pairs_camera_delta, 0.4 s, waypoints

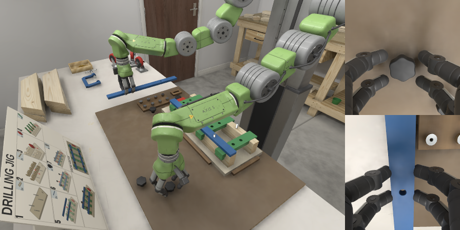R -237 -132 1033, 1 79 61, 52 51 -68, 23, tips 18 -19 146, 18 20 146, -18 20 146, -18 -19 146. L -9 234 652, 1 79 61, -86 32 -40, 36, tips 19 26 147, 18 -26 146, -18 -26 146, -18 26 146. Base. Camera 1481, -1 -79 -61

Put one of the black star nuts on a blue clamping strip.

R: position x=+89 y=+4 z=-58 rotation rx=+0.2 ry=+21.8 rz=+16.5 grip=-15 thumb thumb_x=+0 thumb_y=+29 thumb_z=-15 index index_x=+0 index_y=-41 index_z=-25 middle middle_x=+0 middle_y=-41 middle_z=-26 ring ring_x=+0 ring_y=+42 ring_z=-26 | L: position x=+0 y=+0 z=+0 grip=+1 thumb thumb_x=+0 thumb_y=+0 thumb_z=+0 index index_x=+0 index_y=+0 index_z=+0 middle middle_x=+0 middle_y=+0 middle_z=+0 ring ring_x=+0 ring_y=+0 ring_z=+0 | base forward=+0 left=+0 turn_left=+0.0
